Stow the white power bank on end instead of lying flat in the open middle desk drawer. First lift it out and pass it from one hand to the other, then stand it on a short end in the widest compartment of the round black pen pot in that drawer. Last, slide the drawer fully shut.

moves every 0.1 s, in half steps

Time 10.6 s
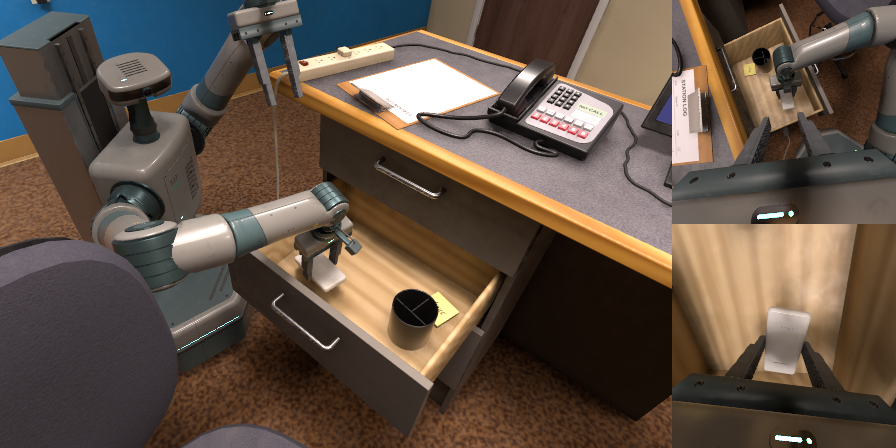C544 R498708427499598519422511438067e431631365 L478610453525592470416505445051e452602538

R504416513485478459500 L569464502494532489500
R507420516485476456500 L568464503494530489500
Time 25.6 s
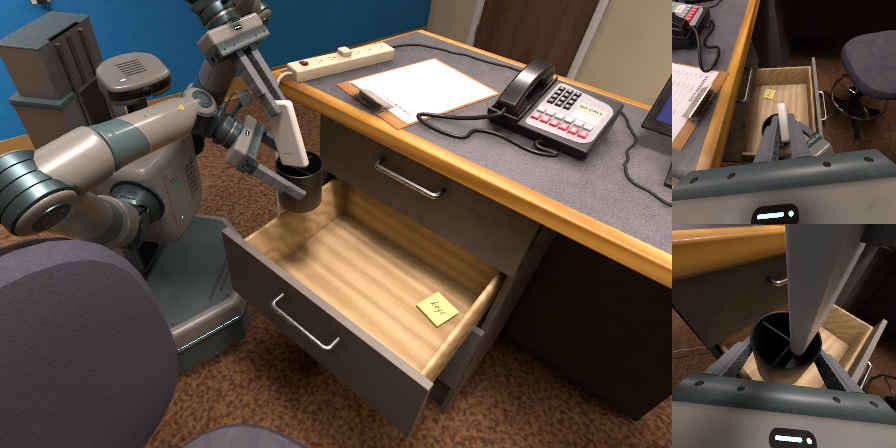C544 R488652442581558498497500400102e391606371 L476609440556574464446500416015e445598539

L514528503515504524500
L520526497521502530500
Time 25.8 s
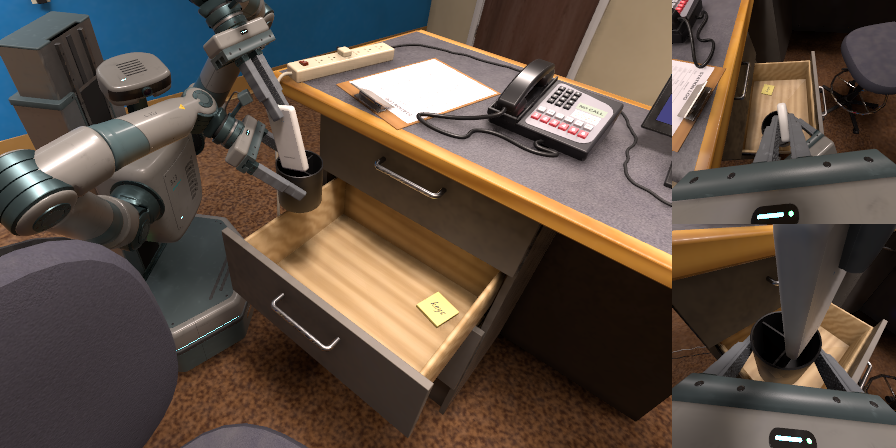C544 R488652442581558498497500400102e391606371 L477612440553577465445500416015e446599538

L523528492520500531500
L521534487520500528500
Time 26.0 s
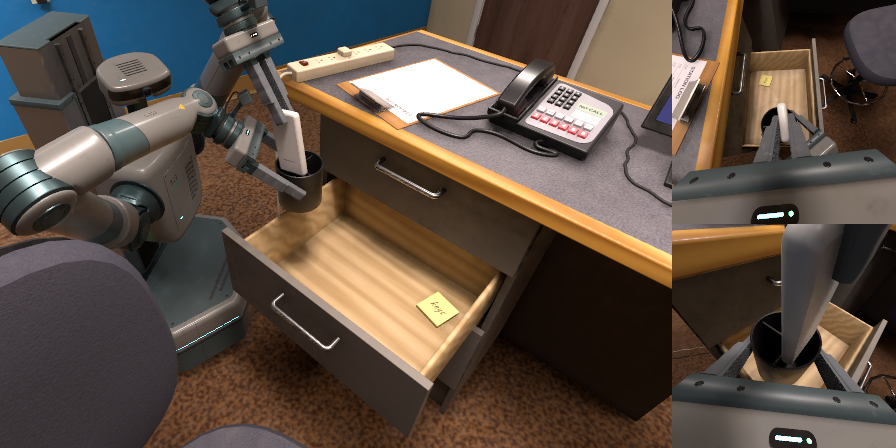C544 R488652442581558498497500400102e391606371 L479614439543585471445500417015e447601532

L518546487515500521500
R497496503500498500500 L514558486513500516500
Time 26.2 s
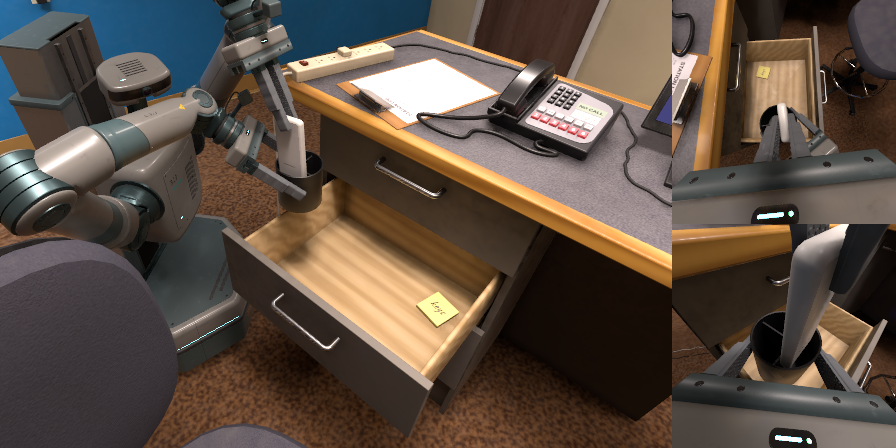C544 R488652442581558498497500400102e391606371 L481618438537589475445500417015e448603526

L509568492e530524490
L503574494e535522513
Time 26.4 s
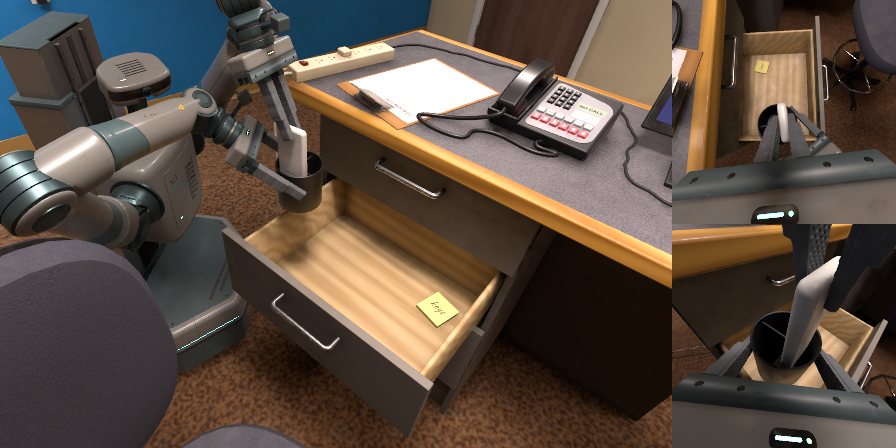C544 R488652442581559498497500400102e391606370 L482621437535591477445500417015e450605524

L500566500e534518523
L497556503e530516521
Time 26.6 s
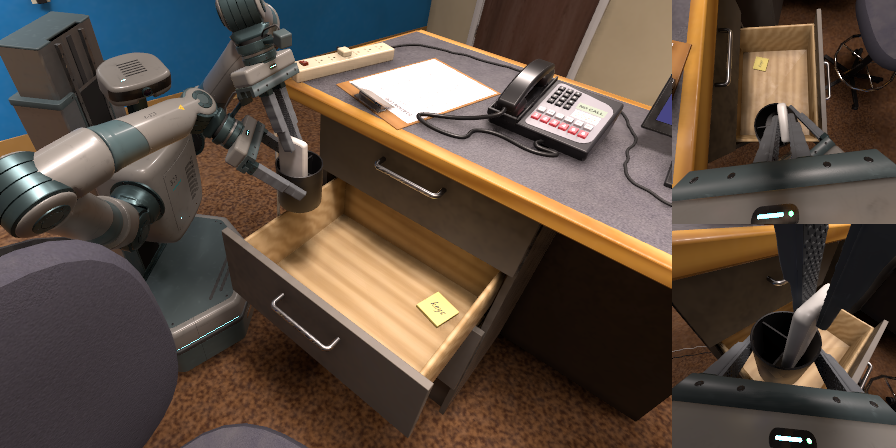C544 R488652442581559498498500400102e391606370 L482629436534591478445500417015e453607526

R499498501 L497544503e525514517
L497536503e521510510
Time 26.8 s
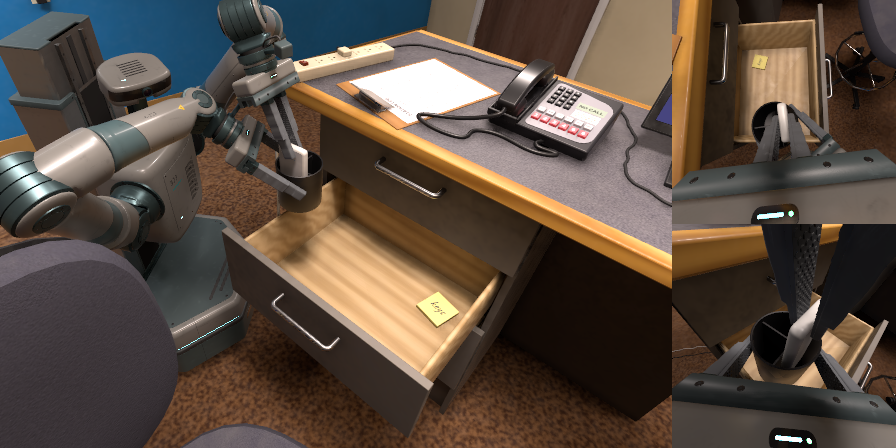C544 R488652442581559498498500400102e391606370 L482633437534591478445500417015e455608528

Le514508506
L497512503500500503535
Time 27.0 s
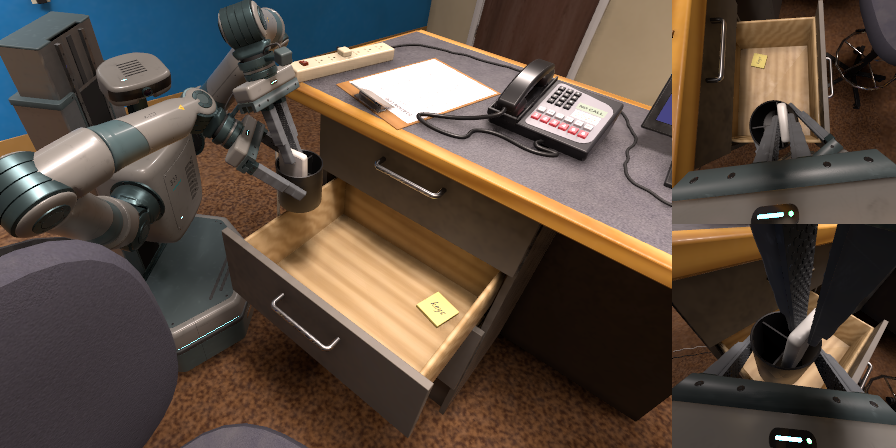C544 R488652442581559498498500400102e391606370 L482635437534591478445500417015e456608529

hold
hold
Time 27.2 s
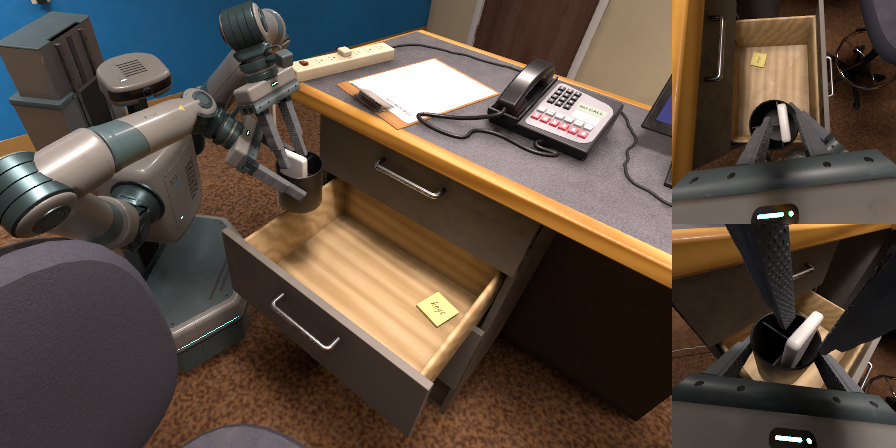C544 R488652442581559498498500400102e391606370 L482636437533592478445500417050e457609529

hold
L497496503
L493478507
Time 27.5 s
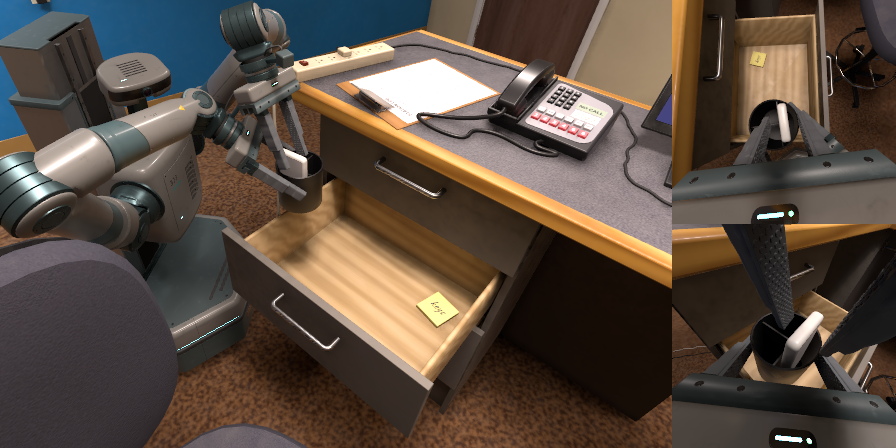C544 R488652442581559498498501400102e391606370 L482636437533592478445500417050e457609529

L486454511
L472422525
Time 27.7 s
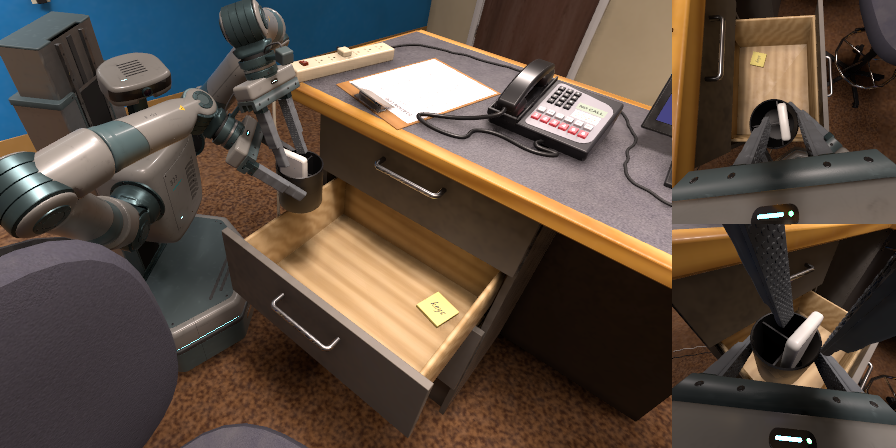C544 R488652442581559498498501400102e391606370 L481634437533592478445500417050e456608529

L456400541e449460505
L439392561e445452524
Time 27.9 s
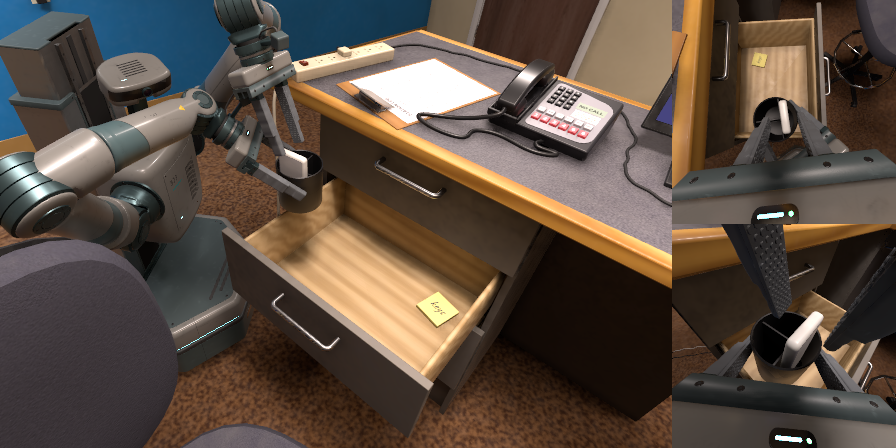C544 R488652442581559498498501400102e391606370 L480629438533592478445500417050e452606529

L428394578
L423402585
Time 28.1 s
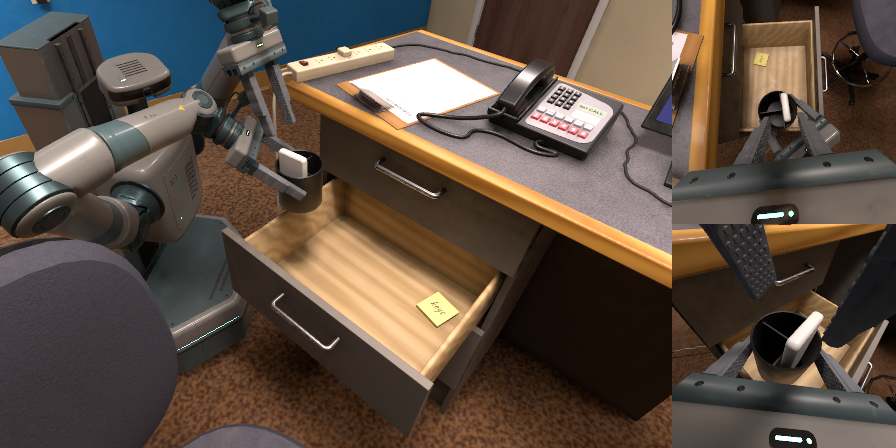C544 R488652442581559498498501400102e391606370 L474619444533592478445500417050e448602531

L425410586
L436428572
